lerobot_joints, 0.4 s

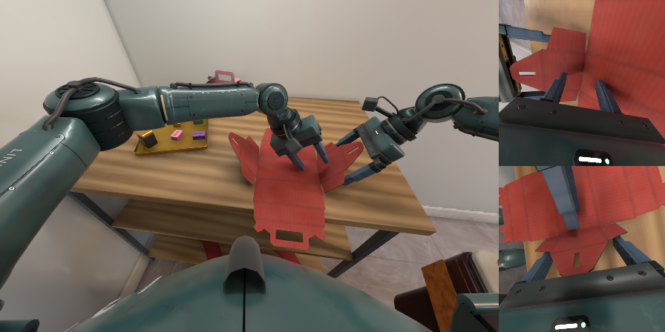R joints 104 71 -108 107 -59 62 -55, 439 -247 840, 8 56 -82, 99 -15 0, 110. L joints 91 4 -95 77 113 -52 52, 447 -175 837, -10 -61 -79, 19 77 -61, 55. Torso joints 247. Base. Head -1 46. Camera 110 -2 1175, 69 -1 -72, -2 -100 0
{"right_j1.pos": 103.5, "right_j2.pos": 71.5, "right_j3.pos": -108.1, "right_j4.pos": 107.0, "right_j5.pos": -59.4, "right_j6.pos": 61.6, "right_j7.pos": -55.4, "right_grip.pos": 100, "left_j1.pos": 91.3, "left_j2.pos": 4.1, "left_j3.pos": -95.5, "left_j4.pos": 77.3, "left_j5.pos": 112.5, "left_j6.pos": -51.8, "left_j7.pos": 52.1, "left_grip.pos": 50, "t1.pos": 246.6, "forward.pos": 0.0, "left.pos": 0.0, "turn_left.pos": 0.0, "pan.pos": -1.1, "tilt.pos": 46.1}

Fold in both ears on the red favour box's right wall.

{"right_j1.pos": 104.1, "right_j2.pos": 68.6, "right_j3.pos": -107.3, "right_j4.pos": 108.1, "right_j5.pos": -60.1, "right_j6.pos": 60.4, "right_j7.pos": -51.1, "right_grip.pos": 100, "left_j1.pos": 91.2, "left_j2.pos": 3.8, "left_j3.pos": -96.3, "left_j4.pos": 77.3, "left_j5.pos": 112.2, "left_j6.pos": -50.3, "left_j7.pos": 56.9, "left_grip.pos": 50, "t1.pos": 247.4, "forward.pos": 0.1, "left.pos": 0.0, "turn_left.pos": 0.0, "pan.pos": -1.1, "tilt.pos": 46.0}
